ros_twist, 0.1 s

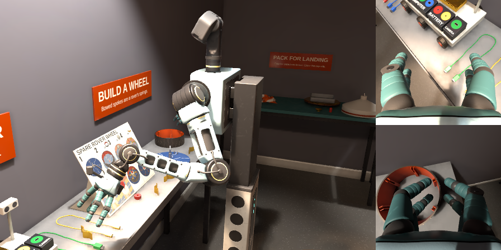R 441 -610 125, 69 -15 -71, -21 -98 -1, 23, tips 19 -20 131, 19 19 131, -19 19 131, -19 -19 131. L 269 581 176, 33 58 -74, 74 -65 -17, 112, tips 19 66 131, 19 -66 131, -19 -66 131, -19 66 131. Base. Camera -326 1339 762, 32 -90 -30, -94 -34 2

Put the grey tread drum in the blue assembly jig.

right_twist: {linear: {x: 0.002, y: -0.002, z: -0.042}, angular: {x: 0.00, y: 0.00, z: 0.00}}
right_gripper: {position: 0.026}
right_thumb: {thumb_x: 0.000, thumb_y: 0.000, thumb_z: 0.000}
right_index: {index_x: 0.000, index_y: 0.000, index_z: 0.000}
right_middle: {middle_x: 0.000, middle_y: 0.000, middle_z: 0.000}
right_ring: {ring_x: 0.000, ring_y: 0.000, ring_z: 0.000}
left_twist: {linear: {x: 0.000, y: 0.000, z: 0.000}, angular: {x: 0.00, y: 0.00, z: 0.00}}
left_gripper: {position: 0.112}
left_thumb: {thumb_x: 0.000, thumb_y: 0.000, thumb_z: 0.000}
left_index: {index_x: 0.000, index_y: 0.000, index_z: 0.000}
left_middle: {middle_x: 0.000, middle_y: 0.000, middle_z: 0.000}
left_ring: {ring_x: 0.000, ring_y: 0.000, ring_z: 0.000}
cmd_vel: {linear: {x: 0.000, y: 0.000}, angular: {z: 0.00}}
